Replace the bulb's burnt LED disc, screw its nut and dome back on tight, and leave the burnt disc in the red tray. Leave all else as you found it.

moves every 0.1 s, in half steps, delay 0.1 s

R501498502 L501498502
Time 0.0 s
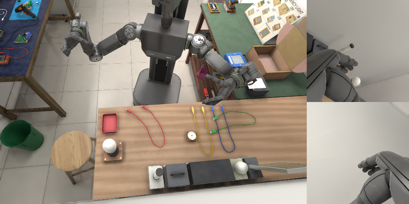C561 R422645395564483425423490437081t513490603i518589604m503590605r489590602l476588586e411727465 L559635338401490506509467594081t513510603i518411604m503411605r489410602l476412586e628693397

E504510
E513535
E526568
E537597
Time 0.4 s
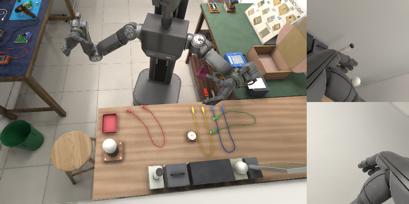C561 R422645395564483425423491437081t513490603i518589604m503590605r489590602l476588586e411727465 L559635338401490506509467594081t513510603i518411604m503411605r489410602l476412586e628693397

E542612
E540606
E530581
hold
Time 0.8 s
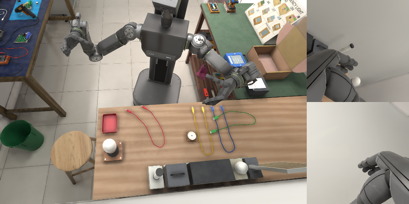C561 R422645395564484425423491437081t513490603i518589604m503590605r489590602l476588586e411727465 L559635338401490506509467594081t513510603i518411604m503411605r489410602l476412586e628693397

hold
hold
hold
hold
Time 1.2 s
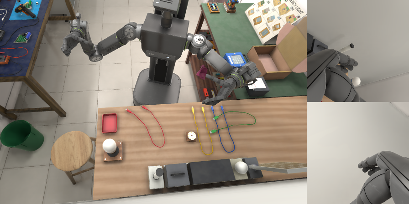C561 R422645395564484425423491437081t513490603i518589604m503590605r489590602l476588586e411727465 L559635338401490506509467594081t513510603i518411604m503411605r489410602l476412586e628693397

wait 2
R501498502 L501498502
R501490502e500492500 L501490502e500492500
R501478502e500480500 L501478502e500480500
R501464504e502466499 L501464504e500466500
R501452504e500454500 L501450504e499454498
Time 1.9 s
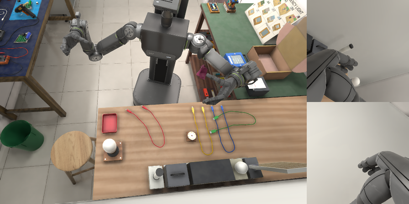C561 R422643395564483425423491437081t513490603i518589604m503590605r489590602l476588586e410726465 L559633338401490506509467594081t513510603i518411604m503411605r489410602l476412586e628692397

R501440504e496440499 L501438504e496444495
R501436502e496438499 L501436502e494442495
R501436502e496436499 L501436502e497440497
R501438502e498440499 L501440502e498442499
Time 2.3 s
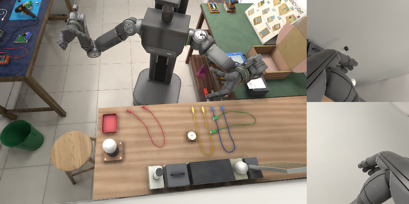C561 R422633395564484425423491437081t513490603i518589604m503590605r489590602l476588586e410717464 L560624338401490506509467594081t513510603i518411604m503411605r489410602l476412586e628684396

R501440502e499442498 L501442502e498444499
R501442502e500444500 L501442502e498444499
R501442502e500444500 L501442502e498444499
R501444502e502446499 L501444502e500444500
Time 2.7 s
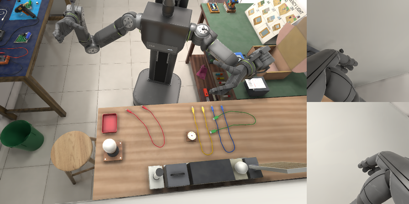C561 R422624395564484425423491437081t513490603i518589604m503590605r489590602l476588586e410707464 L560615338401490506509467594081t513510603i518411604m503411605r489410602l476412586e628674396

R501444502e502444499 L501442502e500444500
R501442502e502444499 L501442502e500444500
R501440502e500440500 L501438504e499440498
R501440504e500442500 L501440504e500442500
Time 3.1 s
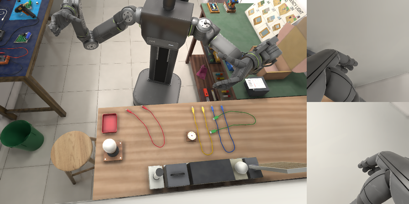C561 R422615395564484425423491437081t513490603i518589604m503590605r489590602l476588586e410698464 L560605338401490506509467594081t513510603i518411604m503411605r489410602l476412586e628665396

R501440504e500442500 L501440504e499442498
R501440504e500442500 L501442502e500442500
R501440502e500442500 L501442502e499442498
R501442502e500442500 L501442502e499442498
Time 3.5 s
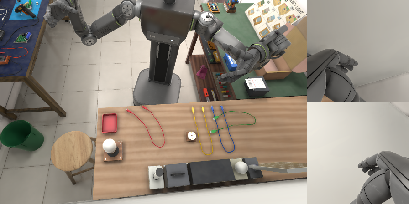C561 R422605395564484425423491437081t513490603i518589604m503590605r489590602l476588586e410689464 L559596338401490506509467594081t513510603i518411604m503411605r489410602l476412586e628656396

R501444502e502446499 L501444502e499444498
R501450502e506452500 L501450502e502448501
R501460502e508462500 L501460502e503458503
L501474504e503472503
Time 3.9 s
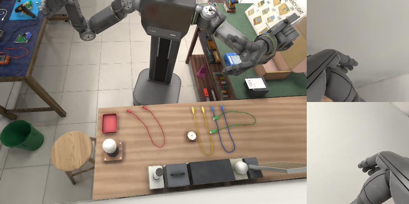C561 R422597395564483425423491437081t513490603i518589604m503590605r489590602l476588586e410680464 L559587338401490506509467594081t513510603i518411604m503411605r489410602l476412586e628647396

R501488504
hold
hold
hold
R501498502 B504502500
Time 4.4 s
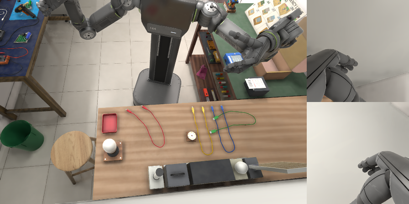C561 R422595395564484425423491437081t513490603i518589604m503590605r489590602l476588586e411677465 L559585338401490506509467594081t513510603i518411604m503411605r489410602l476412586e629643397

B513506500
B525512500
L504504491 B537518500
B546522500
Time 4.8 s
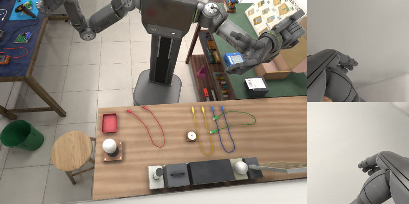C561 R423595391564483425423490437081t513490603i518589604m503590605r489590602l476588586e412677459 L560584335401490506509467594081t513510603i518411604m503411605r489410602l476412586e630643391

B552525501
R502498499 B553525501
B551524500
B546522500
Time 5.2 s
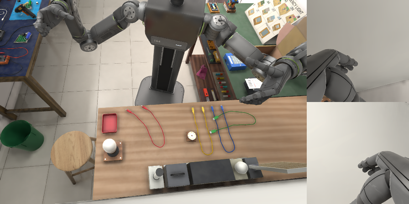C561 R429595366564484425423491437081t513490603i518589604m503590605r489590602l476588586e417677437 L566586310401490506509466594081t513510603i518411604m503411605r489410602l476412586e635643369

B538518500
B526513500
B513506500
hold
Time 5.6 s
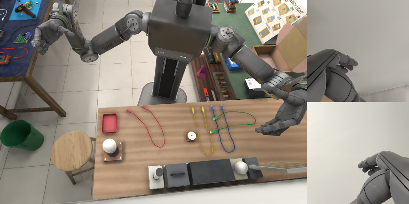C561 R433595348564484425423491437081t513490603i518589604m503590605r489590602l476588586e421677419 L571586292401490506509466594081t513510603i518411604m503411605r489410602l476412586e639643352

hold
hold
hold
hold
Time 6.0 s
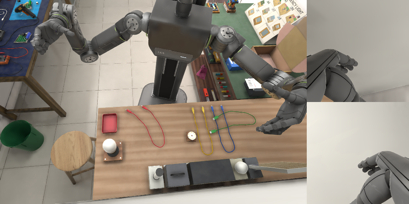C561 R433594350564483425423490437081t513490603i518589604m503590605r489590602l476588586e421677419 L570585294401490506509467594081t513510603i518411604m503411605r489410602l476412586e640643351

hold
hold
hold
hold
